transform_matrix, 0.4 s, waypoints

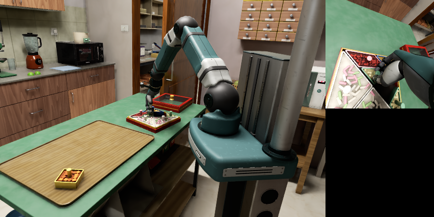R 258 -545 56, 0 32 -95, 17 -93 -31, 6, tips 16 34 123, 22 59 125, 4 51 124. Base. Camera 354 680 519, -13 -93 -34, -99 12 4
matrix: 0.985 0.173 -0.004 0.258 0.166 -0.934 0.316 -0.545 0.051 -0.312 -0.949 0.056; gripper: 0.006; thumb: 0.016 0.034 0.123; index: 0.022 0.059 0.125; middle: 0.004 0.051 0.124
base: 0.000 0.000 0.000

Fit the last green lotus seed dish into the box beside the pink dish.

matrix: 0.985 0.173 -0.004 0.259 0.166 -0.934 0.316 -0.544 0.051 -0.312 -0.949 0.055; gripper: 0.000; thumb: 0.017 0.042 0.121; index: 0.021 0.051 0.122; middle: 0.004 0.050 0.123
